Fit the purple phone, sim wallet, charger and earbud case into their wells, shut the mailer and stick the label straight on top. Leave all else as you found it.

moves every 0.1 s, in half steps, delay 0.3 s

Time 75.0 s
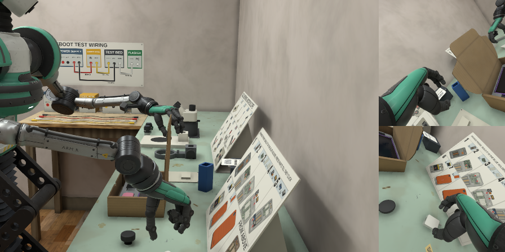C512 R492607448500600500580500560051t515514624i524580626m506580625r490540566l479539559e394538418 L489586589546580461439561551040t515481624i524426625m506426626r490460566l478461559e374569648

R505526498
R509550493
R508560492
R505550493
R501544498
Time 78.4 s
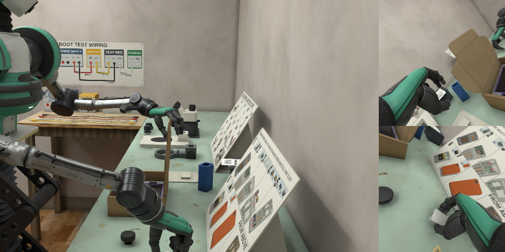C512 R493623447500600500580500560028t515524624i523567625m506567625r490540560l479540554e398545423 L489587589547579460440561551040t515481624i524426625m506426626r490460566l478461559e374570647

R442438560498512499500
R441452572497512501500r500501499l500501499
R443464582497512501500
R446472590499512502500
R449478593499514502500r499501499l500501499
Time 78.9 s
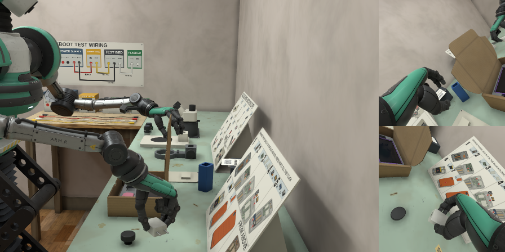C512 R484604456502600498584500554028t515524624i523567625m506567625r490541557l478540552e389534415 L489586589547579460440562551040t515481624i524426625m506426626r490460566l478461559e374570647

R454480596497514503500
R458484597495514502500
R463488602495514502500
R467490603496516505500
R469492602496516505500e569540543
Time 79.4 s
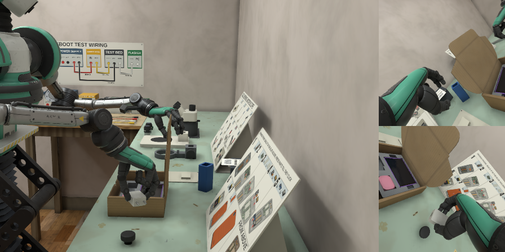C512 R471598480500600495590502544028t515524624i523567625m506567625r490542556l478542551e386532414 L489586589547579460440561551040t515481624i524426625m506426626r490460566l478461559e374570648

R473494604494516504500e578542557
R475496604493516506500e582546572
R478500606493516506500e583546586
R481504605493518506500e580544598
R485504607494518508500e573540608
